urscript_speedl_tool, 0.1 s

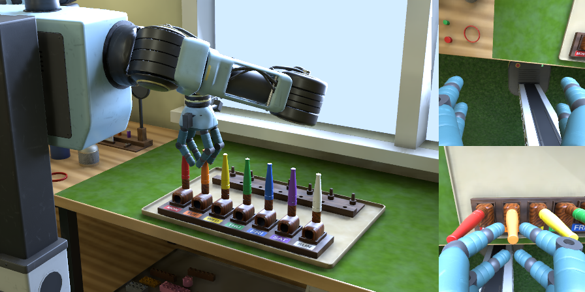R -49 512 1368, 1 100 0, 84 -1 -54, 16, tips 19 -16 130, 19 16 131, -19 11 129, -19 -10 129. L -360 352 1480, 0 100 0, 89 0 -46, 112, tips 19 66 131, 19 -66 131, -19 -66 131, -19 66 131. Base. Camera 1439, 0 33 94, 100 1 0

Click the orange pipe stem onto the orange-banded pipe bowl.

speedl(in_tool([0.009, -0.001, -0.113, 0.00, 0.00, 0.00]), a=5) # right
rq_move(155) # right
set_thumb([0.000, 0.000, 0.000]) # right
set_index([0.000, -0.009, 0.004]) # right
set_middle([0.000, 0.009, 0.007]) # right
set_ring([0.000, -0.014, 0.006]) # right
speedl(in_tool([0.000, 0.000, 0.000, 0.00, 0.00, 0.00]), a=5) # left
rq_move(0) # left
set_thumb([0.000, 0.000, 0.000]) # left
set_index([0.000, 0.000, 0.000]) # left
set_middle([0.000, 0.000, 0.000]) # left
set_ring([0.000, 0.000, 0.000]) # left
set_base([0.000, 0.000, 0.00])
